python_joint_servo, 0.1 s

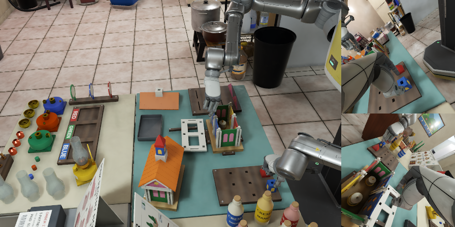R joints 90 46 -99 105 88 -25 -14, 649 -8 160, 22 -1 -98, 2 100 0, 16, tips 15 28 134, 16 73 135, 7 47 80, -11 44 71. L joints 26 79 -41 122 104 -56 -55, 460 322 78, 0 0 -100, 0 100 0, 22, tips 14 -24 134, 16 -77 135, 7 -47 80, -11 -44 71. Torso joints 710. Base. Camera 843 1014 1008, -2 -77 -64, -100 6 -5
right.servo_j([1.577, 0.797, -1.735, 1.829, 1.532, -0.445, -0.251])
right.gripper.move(0.016)
right.move_thumb(0.015, 0.028, 0.134)
right.move_index(0.016, 0.073, 0.135)
right.move_middle(0.007, 0.047, 0.080)
right.move_ring(-0.011, 0.044, 0.071)
left.servo_j([0.454, 1.381, -0.718, 2.130, 1.814, -0.974, -0.956])
left.gripper.move(0.022)
left.move_thumb(0.014, -0.024, 0.134)
left.move_index(0.016, -0.077, 0.135)
left.move_middle(0.007, -0.047, 0.080)
left.move_ring(-0.011, -0.044, 0.071)
torso.move(0.710)
base.move(0.000, 0.000, 0.000)

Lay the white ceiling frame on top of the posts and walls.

right.servo_j([1.509, 0.724, -1.674, 1.633, 1.722, -0.486, -0.486])
right.gripper.move(0.017)
right.move_index(0.016, 0.074, 0.136)
left.servo_j([0.454, 1.381, -0.718, 2.131, 1.814, -0.973, -0.955])
left.move_thumb(0.015, -0.024, 0.135)
left.move_index(0.017, -0.077, 0.135)
